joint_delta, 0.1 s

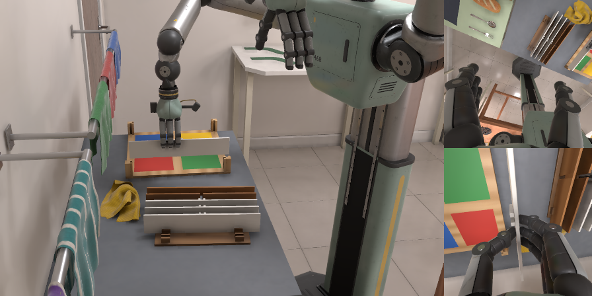R joints 108 49 -126 107 -60 7 75, 509 -274 151, 2 9 -100, 33 94 9, 0, tips 0 -10 143, 23 7 146, 0 7 146, -23 7 146. L joints 164 25 -134 103 -77 61 -121, 444 196 552, 0 0 -100, 0 -100 0, 126, tips 0 76 145, 23 -74 147, 0 -74 147, -23 -74 147. Torso joints 804. Base. Camera 993 1001 800, -42 -79 -44, -89 45 3

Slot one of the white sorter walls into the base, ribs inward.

R485564520500478488434500t500527484i500483492m500483492r500483492 L498502501503502497503500 T502 B500500500
